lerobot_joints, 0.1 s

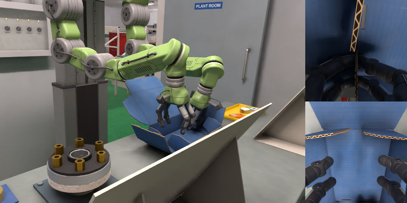R joints -12 6 56 48 135 139 -39, 554 -62 963, 0 13 -99, -100 -2 0, 67, tips 18 -41 146, 18 41 146, -18 42 147, -18 -41 147. L joints -9 9 61 25 128 141 -134, 516 119 911, -26 0 -97, 2 -100 0, 0, tips 18 7 143, 18 -6 143, -18 -5 143, -18 8 144. Torso joints 770. Base. Camera 999 -721 1269, -62 74 -27, 76 65 5
{"right_j1.pos": -12.3, "right_j2.pos": 6.0, "right_j3.pos": 56.3, "right_j4.pos": 47.7, "right_j5.pos": 134.9, "right_j6.pos": 138.6, "right_j7.pos": -39.2, "right_grip.pos": 53, "right_thumb_x.pos": 18.1, "right_thumb_y.pos": -41.4, "right_thumb_z.pos": 146.4, "right_index_x.pos": 18.4, "right_index_y.pos": 41.2, "right_index_z.pos": 146.2, "right_middle_x.pos": -18.4, "right_middle_y.pos": 41.5, "right_middle_z.pos": 147.0, "right_ring_x.pos": -18.4, "right_ring_y.pos": -41.0, "right_ring_z.pos": 146.5, "left_j1.pos": -8.9, "left_j2.pos": 9.0, "left_j3.pos": 60.7, "left_j4.pos": 25.1, "left_j5.pos": 127.9, "left_j6.pos": 140.9, "left_j7.pos": -133.8, "left_grip.pos": 0, "left_thumb_x.pos": 18.3, "left_thumb_y.pos": 6.5, "left_thumb_z.pos": 143.1, "left_index_x.pos": 18.4, "left_index_y.pos": -6.1, "left_index_z.pos": 143.5, "left_middle_x.pos": -18.4, "left_middle_y.pos": -5.0, "left_middle_z.pos": 142.8, "left_ring_x.pos": -18.4, "left_ring_y.pos": 7.7, "left_ring_z.pos": 144.2, "t1.pos": 770.1, "forward.pos": 0.0, "left.pos": 0.0, "turn_left.pos": 0.0}

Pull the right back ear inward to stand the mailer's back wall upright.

{"right_j1.pos": -11.7, "right_j2.pos": 7.0, "right_j3.pos": 61.8, "right_j4.pos": 42.0, "right_j5.pos": 131.6, "right_j6.pos": 142.8, "right_j7.pos": -52.8, "right_grip.pos": 39, "right_thumb_x.pos": 18.1, "right_thumb_y.pos": -32.4, "right_thumb_z.pos": 145.4, "right_index_x.pos": 18.4, "right_index_y.pos": 28.2, "right_index_z.pos": 145.2, "right_middle_x.pos": -18.4, "right_middle_y.pos": 28.5, "right_middle_z.pos": 145.0, "right_ring_x.pos": -18.4, "right_ring_y.pos": -28.0, "right_ring_z.pos": 145.5, "left_j1.pos": -8.9, "left_j2.pos": 9.5, "left_j3.pos": 60.1, "left_j4.pos": 24.9, "left_j5.pos": 128.1, "left_j6.pos": 140.7, "left_j7.pos": -133.7, "left_grip.pos": 0, "left_thumb_x.pos": 18.3, "left_thumb_y.pos": -10.6, "left_thumb_z.pos": 132.8, "left_index_x.pos": 18.4, "left_index_y.pos": 21.3, "left_index_z.pos": 125.8, "left_middle_x.pos": -18.4, "left_middle_y.pos": 20.6, "left_middle_z.pos": 126.0, "left_ring_x.pos": -18.4, "left_ring_y.pos": -22.4, "left_ring_z.pos": 124.5, "t1.pos": 770.3, "forward.pos": -0.2, "left.pos": -0.1, "turn_left.pos": 0.0}
